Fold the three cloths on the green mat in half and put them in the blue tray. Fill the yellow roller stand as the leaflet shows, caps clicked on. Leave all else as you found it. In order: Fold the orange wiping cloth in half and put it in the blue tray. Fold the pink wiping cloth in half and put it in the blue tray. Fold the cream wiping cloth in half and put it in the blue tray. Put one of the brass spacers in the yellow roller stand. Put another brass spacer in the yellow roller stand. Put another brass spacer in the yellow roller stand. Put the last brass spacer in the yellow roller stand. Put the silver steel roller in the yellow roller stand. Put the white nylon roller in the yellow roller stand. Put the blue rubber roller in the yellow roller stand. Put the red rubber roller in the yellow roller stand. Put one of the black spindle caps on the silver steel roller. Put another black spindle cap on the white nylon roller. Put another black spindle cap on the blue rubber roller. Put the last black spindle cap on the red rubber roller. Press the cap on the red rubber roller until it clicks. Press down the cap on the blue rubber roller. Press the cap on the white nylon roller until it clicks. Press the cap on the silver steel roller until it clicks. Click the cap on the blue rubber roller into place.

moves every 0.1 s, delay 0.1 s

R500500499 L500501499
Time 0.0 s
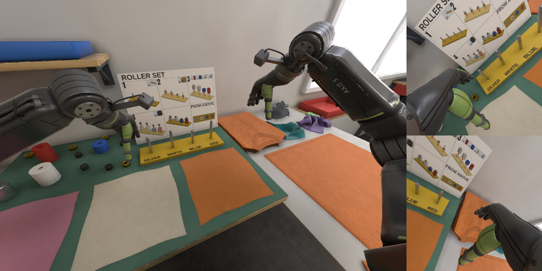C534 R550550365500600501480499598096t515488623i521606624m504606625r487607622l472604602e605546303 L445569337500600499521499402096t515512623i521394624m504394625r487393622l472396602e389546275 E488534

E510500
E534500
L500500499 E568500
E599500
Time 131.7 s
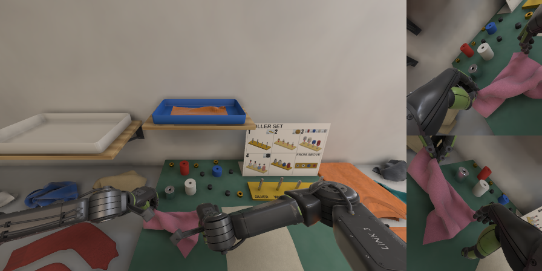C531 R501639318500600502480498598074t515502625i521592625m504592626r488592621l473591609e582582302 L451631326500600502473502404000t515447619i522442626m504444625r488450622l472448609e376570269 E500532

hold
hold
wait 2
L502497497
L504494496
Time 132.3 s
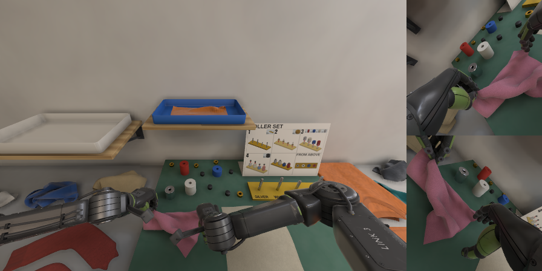C531 R501639318500600502480498598074t515502625i521592625m504592626r488592621l473591609e582582302 L451631326500600502473502404000t515447619i522442626m504444625r488450622l472448609e376570268 E500532

L505492496
L506491495
L507490494
L507490494
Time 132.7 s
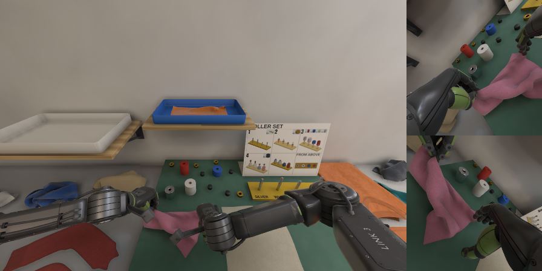C531 R501639318500600502480498598074t515502625i521592625m504592626r488592621l473591609e582582302 L453627324500600502473502404000t515447619i522442626m504444625r488450622l472448609e376569269 E500532

L506490494
L506490495
L507490495
L507490494
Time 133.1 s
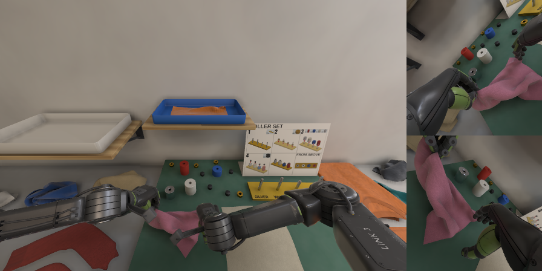C531 R501639318500600502480498598074t515502625i521592625m504592626r488592621l473591609e582582302 L456623322500600502473502404000t515447619i522442626m504444625r488450622l472448609e377568271 E500532

L506490494
L506491495
L505493495
L504495497
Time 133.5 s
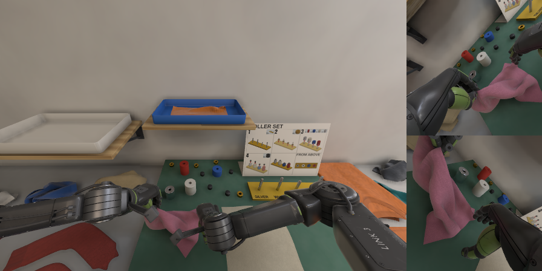C531 R501639318500600502480498598074t515502625i521592625m504592626r488592621l473591609e582582302 L458618320500600502473502404000t515447619i522442626m504444625r488450622l472448609e378567273 E500532

L502497498
hold
hold
hold
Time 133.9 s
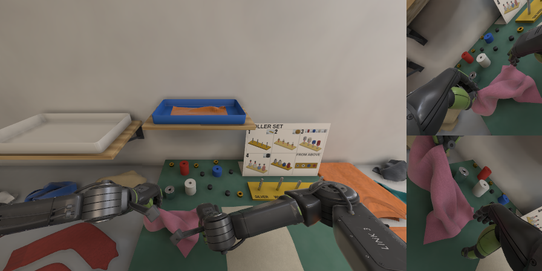C531 R501639318500600502480498598074t515502625i521592625m504592626r488592621l473591609e582582302 L459617319500600502473502404000t515447619i522442626m504444625r488450622l472448609e378567273 E500532

hold
R495501498503503501500
R488501497506507501500
R483502497508509501500e470506507
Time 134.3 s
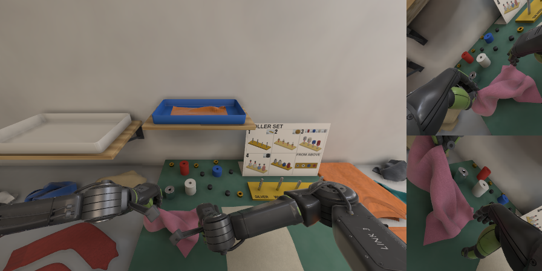C531 R499639317499600505483495598074t515502625i521592625m504592626r488592621l473591609e578584303 L458617319500600502473502404000t515447619i522442626m504444625r488450622l472448609e378567273 E500532

R482502497509510501500e464499509
R482502497508509501500e464497508
R484502497507508501500e467496506
R489503498505506500500e475496504
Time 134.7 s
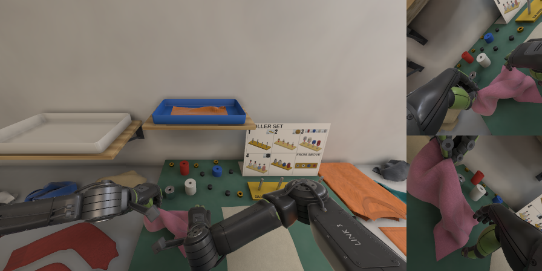C531 R491639317499599517497483599074t515502625i521592625m504592626r488592621l473591609e563584306 L459617319500600502473502404000t515447619i522442626m504444625r488450622l472448609e378567273 E500532

R492504498503503500500e482497502
R495505498e489496502
R497506499e492494502
R497507499500500500500e492496501
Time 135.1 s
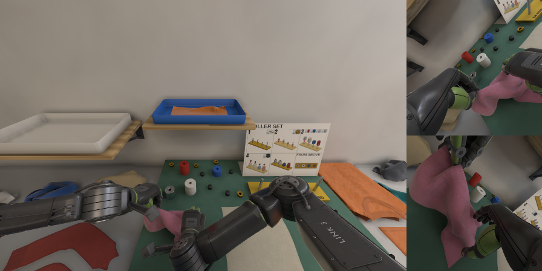C531 R488641317500598521501479598074t515502625i521592625m504592626r488592621l473591609e557582307 L459617319500600502473502404000t515447619i522442626m504444625r488450622l472448609e378567273 E500532

R498508500e493496501
R498509499e494497501 L501501499
R499509499e495497501
R500508499
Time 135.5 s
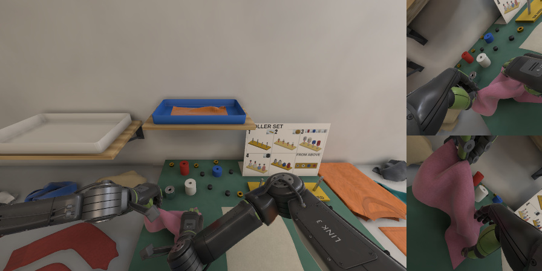C531 R487645317500598521501479598074t515502625i521592625m504592626r488592621l473591609e555581308 L459617320500600502473502404000t515447619i522442626m504444625r488450622l472448609e378567273 E500532

R500506499
hold
hold
Rt502499500
hold
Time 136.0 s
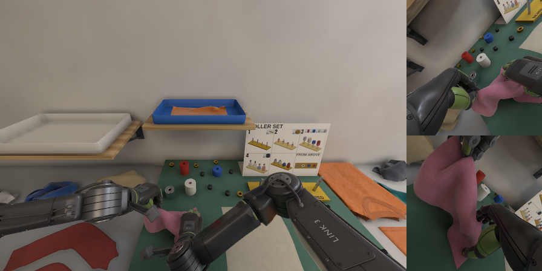C531 R486646317500598520501480598074t514503624i521592625m504592626r488592621l473591609e554581308 L459617320500600502473502404000t515447619i522442626m504444625r488450622l472448609e378567273 E500532

hold
R503504497
R505503496t503498500
R506503494
R507503492
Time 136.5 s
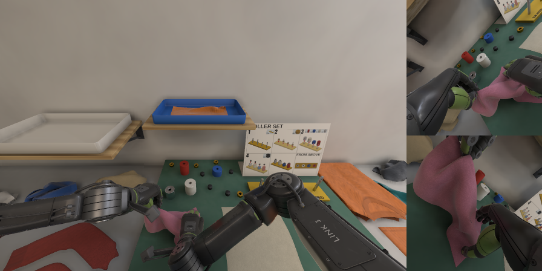C531 R488646316500598520501480598071t518505625i521592625m504592626r488592621l473591609e555581308 L459617319500600502473502404000t515447619i522442626m504444625r488450622l472448609e378567273 E500532

R508504491t498495500
R508503491t497493500
R509503491t495491499
R509504490t494490499
